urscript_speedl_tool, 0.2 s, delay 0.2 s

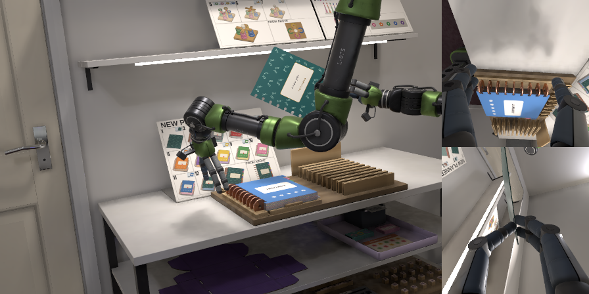R 353 152 1523, -92 -38 -4, 17 -31 -93, 0, tips 0 -6 144, 12 5 146, -12 5 146. L -54 399 1403, 19 98 7, -36 0 93, 126, tips 0 73 146, 12 -71 147, -12 -71 146. Base. Camera 1295, -2 21 98, 100 8 0

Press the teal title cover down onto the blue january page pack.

speedl(in_tool([0.171, 0.074, 0.049, 0.40, -0.44, 0.37]), a=5) # right
rq_move(254) # right
set_thumb([0.000, 0.000, 0.000]) # right
set_index([0.000, 0.000, 0.000]) # right
set_middle([0.000, 0.000, 0.000]) # right
speedl(in_tool([0.000, 0.000, 0.000, 0.00, 0.00, 0.00]), a=5) # left
rq_move(0) # left
set_thumb([0.000, 0.000, 0.000]) # left
set_index([0.000, 0.000, 0.000]) # left
set_middle([0.000, 0.000, 0.000]) # left
set_base([0.000, 0.000, 0.00])
